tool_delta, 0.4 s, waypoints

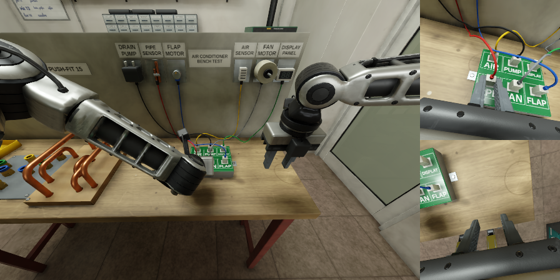R 179 281 258, 0 100 9, 100 0 2, 41. L -47 351 333, -1 63 77, 100 0 1, 17. Base. Head -2 38. Camera 1285, 0 62 79, 100 0 0

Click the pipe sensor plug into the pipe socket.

R500500500500500500500 L501500498500500500510 B500500501
